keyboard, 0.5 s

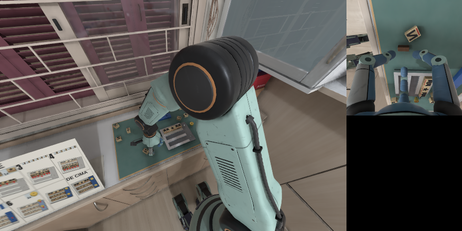R -110 618 300, 0 100 0, 6 0 100, 43, tips 0 -30 147, 25 15 147, -26 15 147. Base. Camera 685, 0 75 66, 100 0 0

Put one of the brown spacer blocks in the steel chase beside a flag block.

> f5 z2 thumb 0 -2 0 index 2 1 0 middle -1 1 0
